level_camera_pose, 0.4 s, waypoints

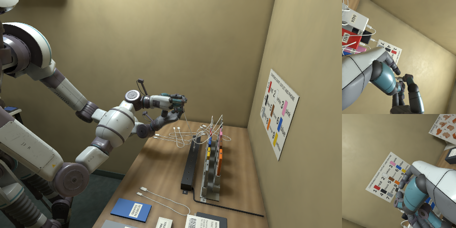R 73 353 906, 90 1 44, 44 0 -90, 2, tips 25 42 134, 27 73 135, 8 56 79. L 37 389 925, 30 -86 -41, -92 -15 -35, 14, tips 21 -34 153, 23 -82 155, 9 -55 92. Base. Camera 718, 1 44 90, 100 -2 0
R518588477590501544544500410002t500500500i500500500m500500500 L509597481530414459408485465014t500500500i500500500m500500500 B500500500

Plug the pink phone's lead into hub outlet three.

R518588477590501544544500410000t501508497i502491495 L512597481536416460409478465011t500496499i501504500
